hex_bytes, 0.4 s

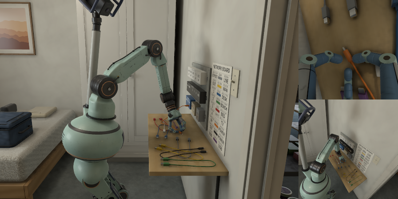R 209 536 1369, 36 83 -42, -54 55 63, 27, tips 0 -22 133, 19 7 132, -19 11 132. Base. Camera 1344, 0 23 97, 100 -1 0

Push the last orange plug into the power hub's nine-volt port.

7FE8277FD800800800E398008568017A67C17FE84A7DB806800800800
